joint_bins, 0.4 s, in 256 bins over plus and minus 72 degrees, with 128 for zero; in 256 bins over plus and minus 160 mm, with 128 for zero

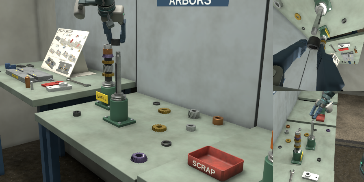R joints 14 26 94 43 55 -94, 654 -17 346, 32 49 -81, -83 56 1, 34. Torso joints 193. Base. Camera 144 -1200 473, 45 86 -26, 89 -47 0

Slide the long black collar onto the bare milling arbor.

131 134 124 133 135 114 70 128 128 128 128
